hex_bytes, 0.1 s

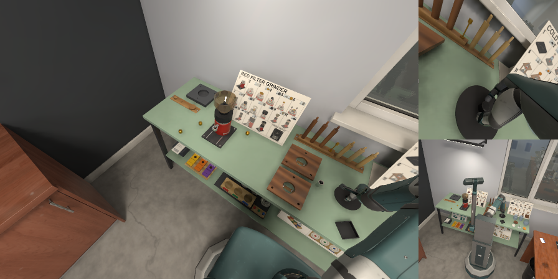R 673 833 262, 0 100 0, 82 0 57, 17, tips 15 25 124, 15 70 125, 6 44 74. Base. Head 37 54. Camera 861, 0 81 58, 100 0 0

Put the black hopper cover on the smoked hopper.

800800800800800800DA47FF8467FF8007BE805800800800800800800800800
